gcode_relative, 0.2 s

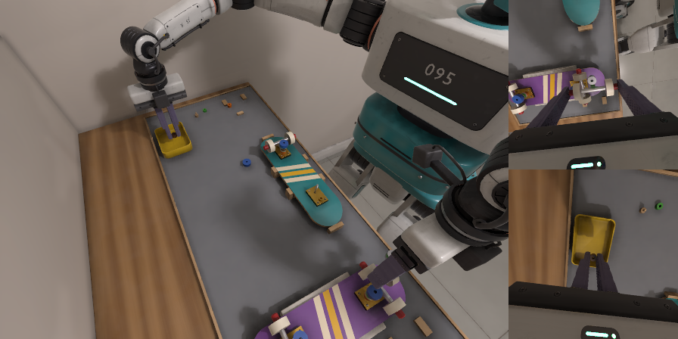R 522 -444 73, 0 -1 -100, -99 14 0, 14. L 344 172 143, 0 0 -100, -99 15 0, 104. Base. Camera 621 144 588, -33 -51 -79, -82 57 -2

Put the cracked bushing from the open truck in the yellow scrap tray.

T1 G91 G1 X1.6 Y0.7 Z-20.2 A0.0 B0.0 C0.0 S0.0
T2 G91 G1 X0.0 Y0.0 Z0.0 A0.0 B0.0 C0.0 S63.9
